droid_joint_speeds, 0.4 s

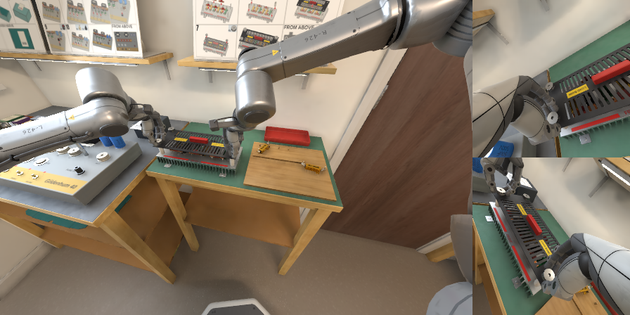R joints 121 51 -103 113 -99 55 -100, 547 -28 98, 0 0 -100, 97 23 0, 21, tips 16 32 134, 26 70 136, 7 70 135, -11 45 61. L joints 66 69 -50 126 62 -83 64, 631 235 98, 0 1 -100, -100 9 0, 21, tips 16 -33 133, 26 -70 135, 6 -70 135, -11 -45 63. Torso joints 564. Base. Head -5 41. Camera 141 -8 421, 75 -6 -65, -8 -100 0

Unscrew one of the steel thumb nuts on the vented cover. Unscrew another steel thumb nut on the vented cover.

[0.19, -0.61, -0.17, -0.49, 0.58, 1.00, 1.62, 0.71, -0.002, -0.011, 0.000, -0.002, 0.013, 0.001, 0.000, 0.015, 0.002, 0.000, 0.000, 0.000, -0.02, 0.03, 0.24, -0.56, 1.38, 0.48, -2.56, 0.73, 0.000, 0.010, 0.003, -0.001, -0.009, 0.000, 0.000, -0.011, 0.001, 0.000, 0.000, 0.000, -0.001, 0.000, 0.000, -0.004, 0.00, 0.00]
